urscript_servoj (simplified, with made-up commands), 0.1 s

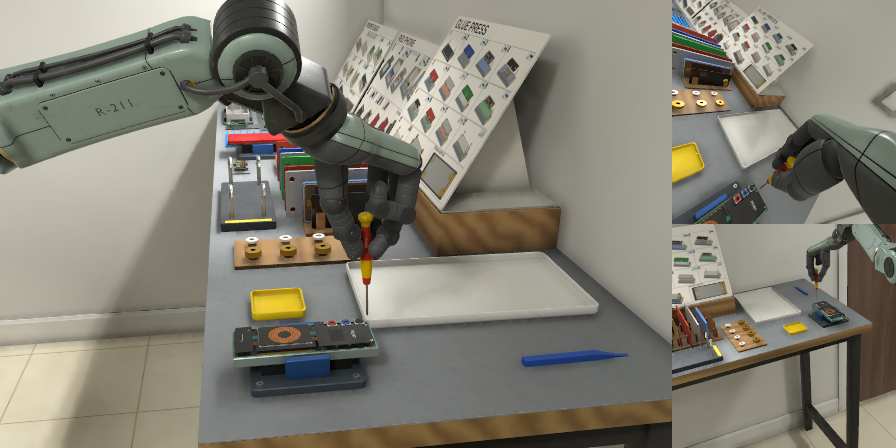R joints 32 16 90 27 -73 -37, 631 -214 148, 9 5 -99, 99 10 9, 1, tips 21 45 149, 31 67 151, 8 63 150, -14 51 69. Torso joints 824. Base. Camera 245 -787 425, 49 80 -35, 85 -52 0
servoj([0.5602, 0.2740, 1.5742, 0.4760, -1.2782, -0.6466])
rq_move(253)
set_thumb([0.021, 0.045, 0.149])
set_index([0.031, 0.067, 0.151])
set_middle([0.008, 0.063, 0.150])
set_ring([-0.014, 0.051, 0.069])
set_torso([0.824])
set_base([0.000, 0.000, 0.0000])

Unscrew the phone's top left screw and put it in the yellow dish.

servoj([0.4931, 0.2100, 1.6618, 0.2725, -1.1803, -0.3402])
rq_move(255)
set_thumb([0.023, 0.050, 0.147])
set_index([0.029, 0.061, 0.148])
set_base([0.000, 0.000, -0.0001])
